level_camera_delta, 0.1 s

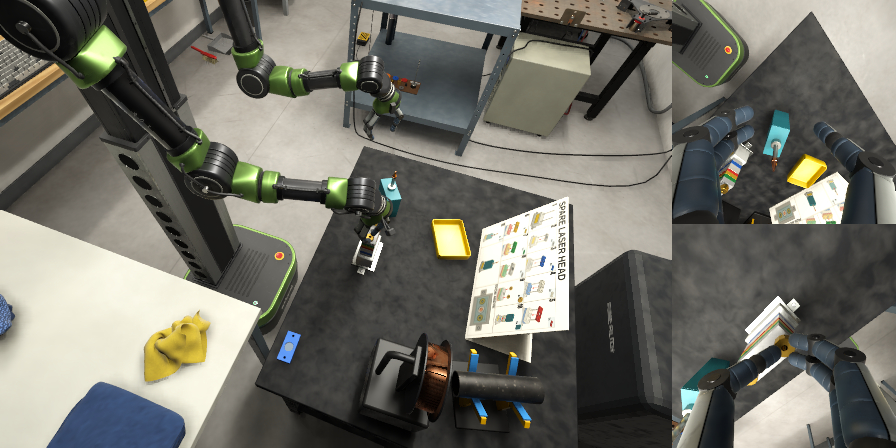R 135 884 558, -3 100 -2, -85 -3 -52, 7, tips 0 -12 140, 12 14 145, -12 12 145. L 183 800 918, 0 100 0, 92 0 39, 66, tips 0 42 145, 12 -41 147, -12 -41 147. Base. Camera 1054, 3 83 56, 100 -4 0

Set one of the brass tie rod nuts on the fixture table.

R499508498499428500493t500523488i500476488m500478488 L501500499500500500501t500500500i500499500m500499500 B500500500
